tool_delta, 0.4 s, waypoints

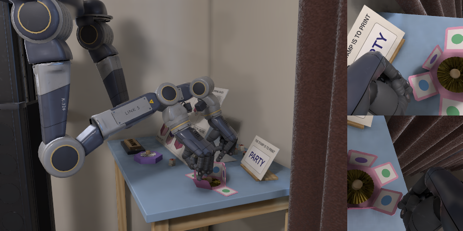R 63 317 788, -9 100 2, 90 9 -44, 0, tips 21 44 80, 17 48 125, 6 43 74, -10 40 66, -22 39 60. L 140 316 939, -24 97 10, -92 -26 29, 0, tips 21 -44 81, 17 -48 124, 6 -44 75, -10 -40 66, -22 -39 60. Base. Camera 369, 0 18 98, 100 2 0

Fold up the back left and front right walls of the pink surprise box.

R501500500500500500500t500500499i499504501m500501501r500500500l500500500 L502501500500500500500t500500500i500499501m500500500r500500500l500500500 B500500500
